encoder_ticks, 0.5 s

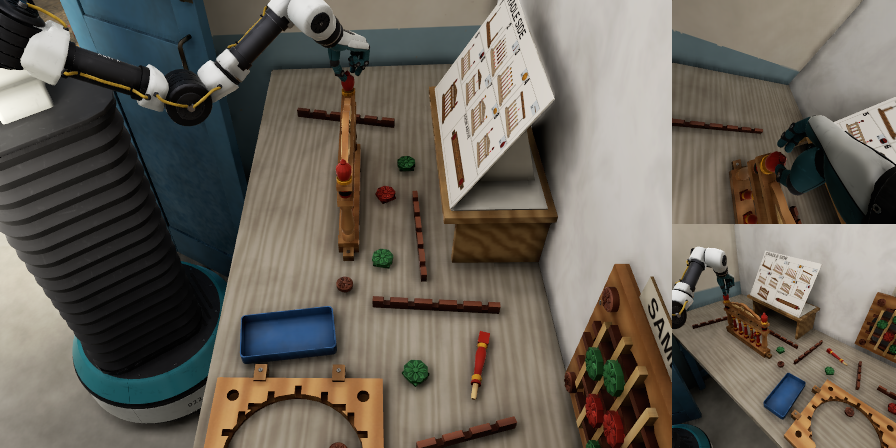R joints 45 10 76 17 -85 -12, 637 -284 260, 0 0 -100, 98 20 0, 26, tips 11 33 122, 24 73 126, 6 73 126, -10 40 66, -22 39 59. Torso joints 448. Base. Camera 12 -1303 1024, 33 60 -73, 84 -54 -6
2562,2161,2915,2241,1076,1906,26,11,33,122,24,73,126,6,73,126,-10,40,66,-22,39,59,448,0,0,2048

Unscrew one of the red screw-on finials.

2547,2128,2924,2125,1093,2032,27,15,30,123,23,73,126,6,73,125,-10,40,65,-21,39,58,448,0,0,2048
